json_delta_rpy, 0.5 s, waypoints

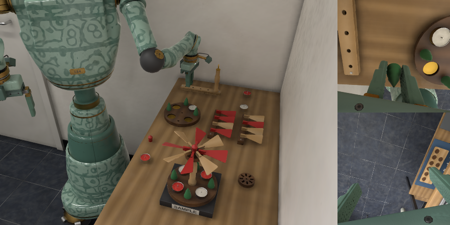R 469 -179 1100, 0 0 -100, 0 100 0, 110. L 84 495 902, 0 1 -100, 77 -64 0, 22. Base. Camera 1282 119 1631, -79 18 -59, 22 97 0

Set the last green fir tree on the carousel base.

{"right": {"position": {"x": -0.2, "y": -0.1, "z": 0.1}, "rotation": {"roll": 0.1, "pitch": 0.0, "yaw": 0.0}}, "left": {"position": {"x": 157.3, "y": -87.7, "z": -17.9}, "rotation": {"roll": -0.5, "pitch": -0.6, "yaw": 8.1}, "grip": 0.11}}
